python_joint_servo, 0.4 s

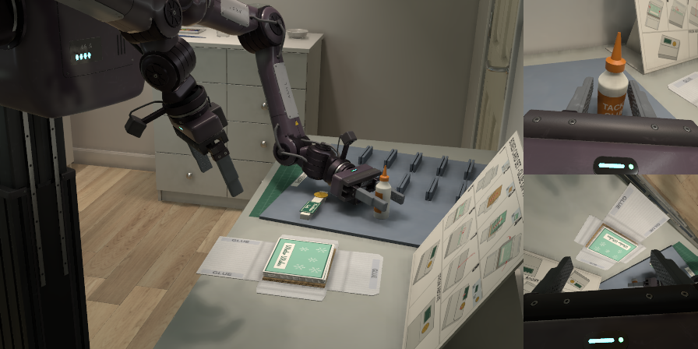R joints 116 26 -115 128 -47 -3 127, 374 25 204, 18 35 -92, -89 45 0, 110. L joints 21 72 -89 80 57 9 -99, 499 438 50, 97 -21 -15, -21 -98 0, 48. Torso joints 782. Base. Camera 1025 -784 600, -54 77 -36, 82 58 2
right.servo_j([2.033, 0.448, -2.007, 2.227, -0.819, -0.050, 2.223])
right.gripper.move(0.110)
left.servo_j([0.375, 1.258, -1.547, 1.393, 1.000, 0.148, -1.723])
left.gripper.move(0.048)
torso.move(0.782)
base.move(0.000, 0.000, 0.000)

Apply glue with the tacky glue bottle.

left.servo_j([0.375, 1.261, -1.547, 1.398, 0.998, 0.148, -1.722])
left.gripper.move(0.042)
